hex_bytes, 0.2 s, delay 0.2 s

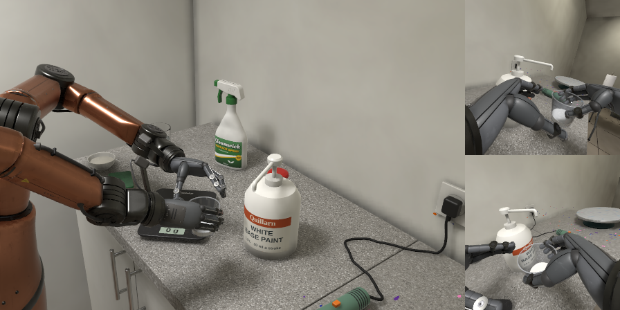R -54 547 822, 34 55 77, 92 -1 -40, 58, tips 13 5 104, 18 75 106, 3 75 105, -11 71 102. L -67 540 881, 15 41 -90, -98 21 -7, 81, tips 12 11 103, 18 -87 105, 4 -90 106, -11 -90 102. Camera 1575, 1 45 89, 100 -1 0

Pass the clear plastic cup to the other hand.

8008008008008008007868008008008008008008008008008008008007F3807912800800800000800800800800800800800800800800800800
